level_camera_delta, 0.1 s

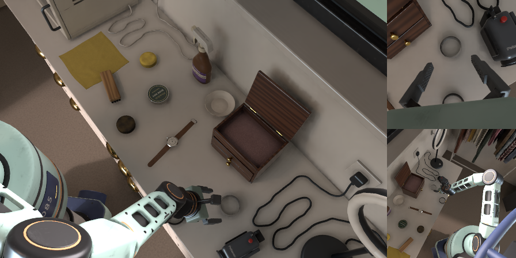R 68 986 220, 55 82 15, 26 0 -97, 80. Camera 1066, 1 90 43, 100 -1 0

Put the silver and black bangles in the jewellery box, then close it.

R524511508504500484500
